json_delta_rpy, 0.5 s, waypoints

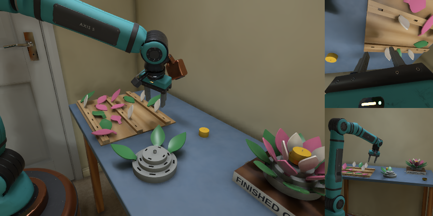R 613 -226 110, 21 26 -94, -38 91 16, 57. Camera 204 -792 406, 56 71 -42, 79 -61 2

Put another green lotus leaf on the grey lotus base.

{"arm": {"position": {"x": 88.5, "y": 132.5, "z": -3.0}, "rotation": {"roll": -16.1, "pitch": 13.7, "yaw": -27.5}}}
